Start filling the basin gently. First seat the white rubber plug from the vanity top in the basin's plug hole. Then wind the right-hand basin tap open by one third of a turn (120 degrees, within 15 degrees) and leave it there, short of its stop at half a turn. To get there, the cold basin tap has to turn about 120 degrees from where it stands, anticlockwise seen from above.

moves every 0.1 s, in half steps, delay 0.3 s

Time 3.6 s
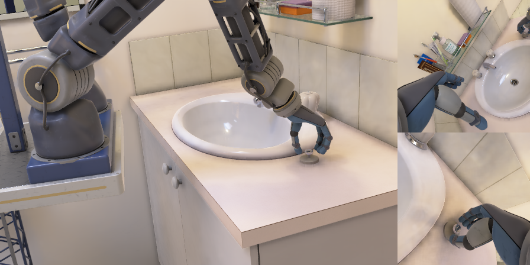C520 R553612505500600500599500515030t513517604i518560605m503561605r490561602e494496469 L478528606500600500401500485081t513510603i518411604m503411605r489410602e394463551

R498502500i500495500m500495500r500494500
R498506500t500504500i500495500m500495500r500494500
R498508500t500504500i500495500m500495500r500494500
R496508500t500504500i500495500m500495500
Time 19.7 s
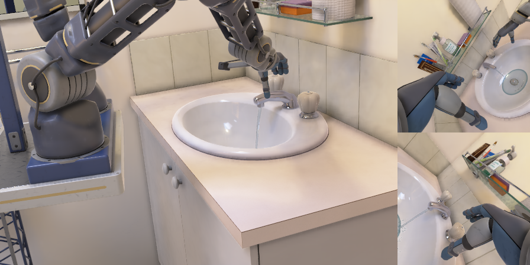C520 R540582550518591536541459581081t513493604i518586605m504586605r489586602e493502453 L478528606500600500401500485081t513510603i518411604m503411605r489410602e394463551

hold
hold
hold
hold
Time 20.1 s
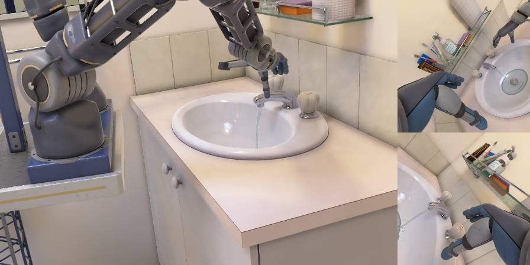C520 R540582550518591536541459582081t513493604i518586605m504586605r489586602e493502453 L478528606500600500401500485081t513510603i518411604m503411605r489410602e394463551

hold
hold
hold
hold
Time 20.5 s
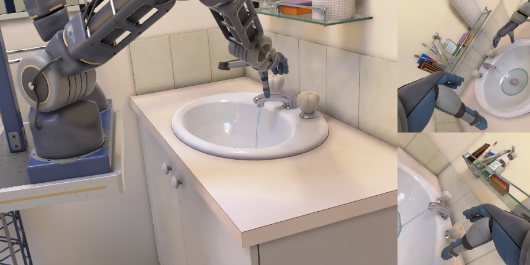C520 R540582550518591536541459582081t513493604i518586605m504586605r489586602e493502453 L478528606500600500401500485081t513510603i518411604m503411605r489410602e394463551

hold
hold
hold
hold
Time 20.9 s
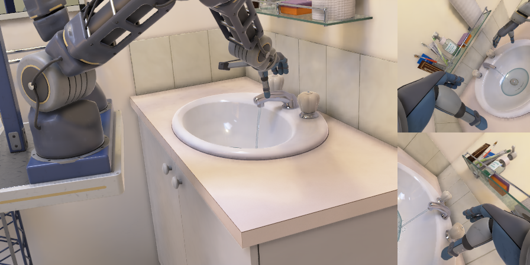C520 R540582550518591536541459582081t513493604i518586605m504586605r489586602e493502453 L478528606500600500401500485081t513510603i518411604m503411605r489410602e394463551

hold
hold
hold
hold
